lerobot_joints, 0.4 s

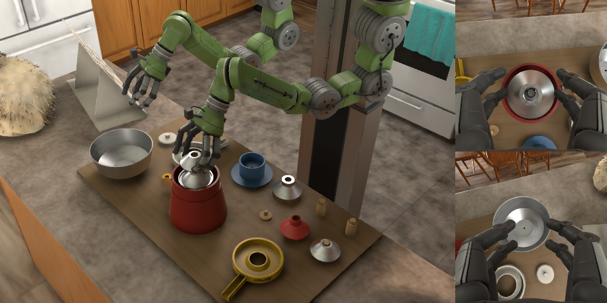R joints 7 -17 74 79 134 119 -124, 584 -285 250, 62 -18 -76, -27 -96 1, 45, tips 18 -30 146, 18 31 147, -18 31 146, -18 -30 147. L joints -20 -2 75 52 136 112 -117, 630 32 223, 55 -7 -83, -13 -99 0, 74, tips 18 45 147, 18 -45 147, -18 -46 147, -18 46 146. Torso joints 794. Base. Camera 1249 840 1057, -53 -57 -63, -72 69 -1
{"right_j1.pos": 7.0, "right_j2.pos": -16.8, "right_j3.pos": 73.6, "right_j4.pos": 79.5, "right_j5.pos": 133.9, "right_j6.pos": 118.8, "right_j7.pos": -124.4, "right_grip.pos": 35, "right_thumb_x.pos": 18.5, "right_thumb_y.pos": -30.1, "right_thumb_z.pos": 146.5, "right_index_x.pos": 18.4, "right_index_y.pos": 30.5, "right_index_z.pos": 146.8, "right_middle_x.pos": -18.4, "right_middle_y.pos": 30.6, "right_middle_z.pos": 146.4, "right_ring_x.pos": -18.4, "right_ring_y.pos": -30.5, "right_ring_z.pos": 146.6, "left_j1.pos": -19.8, "left_j2.pos": -2.0, "left_j3.pos": 74.8, "left_j4.pos": 52.5, "left_j5.pos": 136.5, "left_j6.pos": 112.4, "left_j7.pos": -116.8, "left_grip.pos": 59, "left_thumb_x.pos": 18.5, "left_thumb_y.pos": 44.8, "left_thumb_z.pos": 146.8, "left_index_x.pos": 18.4, "left_index_y.pos": -45.2, "left_index_z.pos": 146.6, "left_middle_x.pos": -18.4, "left_middle_y.pos": -45.9, "left_middle_z.pos": 146.5, "left_ring_x.pos": -18.4, "left_ring_y.pos": 45.7, "left_ring_z.pos": 146.3, "t1.pos": 793.8, "forward.pos": 0.0, "left.pos": 0.0, "turn_left.pos": 0.0}

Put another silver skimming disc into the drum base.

{"right_j1.pos": 7.0, "right_j2.pos": -16.8, "right_j3.pos": 73.6, "right_j4.pos": 79.5, "right_j5.pos": 133.9, "right_j6.pos": 118.8, "right_j7.pos": -124.4, "right_grip.pos": 35, "right_thumb_x.pos": 18.5, "right_thumb_y.pos": -30.1, "right_thumb_z.pos": 146.5, "right_index_x.pos": 18.4, "right_index_y.pos": 30.5, "right_index_z.pos": 146.9, "right_middle_x.pos": -18.4, "right_middle_y.pos": 30.5, "right_middle_z.pos": 147.1, "right_ring_x.pos": -18.4, "right_ring_y.pos": -30.8, "right_ring_z.pos": 147.1, "left_j1.pos": -20.0, "left_j2.pos": -2.5, "left_j3.pos": 74.3, "left_j4.pos": 53.1, "left_j5.pos": 136.4, "left_j6.pos": 111.2, "left_j7.pos": -116.2, "left_grip.pos": 59, "left_thumb_x.pos": 18.5, "left_thumb_y.pos": 44.1, "left_thumb_z.pos": 146.8, "left_index_x.pos": 18.4, "left_index_y.pos": -45.5, "left_index_z.pos": 146.7, "left_middle_x.pos": -18.4, "left_middle_y.pos": -40.2, "left_middle_z.pos": 146.1, "left_ring_x.pos": -18.4, "left_ring_y.pos": 40.0, "left_ring_z.pos": 146.6, "t1.pos": 793.7, "forward.pos": 0.1, "left.pos": 0.0, "turn_left.pos": 0.0}
